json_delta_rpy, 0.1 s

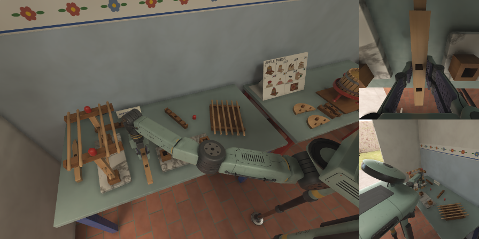R 779 391 815, -19 7 -98, -34 -94 0, 26. Base. Camera 349 509 1590, 49 -41 -76, -64 -77 0

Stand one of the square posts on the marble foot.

{"arm": {"position": {"x": -0.9, "y": -3.0, "z": 12.8}, "rotation": {"roll": -0.7, "pitch": -3.0, "yaw": 3.0}, "grip": 0.13}}
